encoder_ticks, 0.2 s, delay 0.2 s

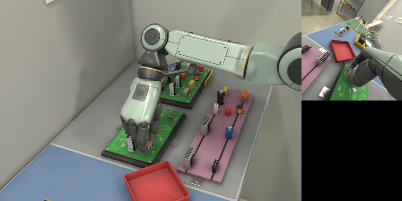R joints 1 18 77 37 -95 -90, 560 111 48, 1 0 -100, -2 100 0, 11, tips 19 36 149, 21 79 150, 8 54 76, -13 50 68. Torso joints 729. Base. Camera 217 639 603, 43 -71 -56, -87 -48 -7
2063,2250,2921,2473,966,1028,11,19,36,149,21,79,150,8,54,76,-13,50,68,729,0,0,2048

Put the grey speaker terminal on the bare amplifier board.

2062,2251,2947,2472,942,1048,0,21,53,144,23,62,145,8,54,76,-13,52,67,728,0,0,2048
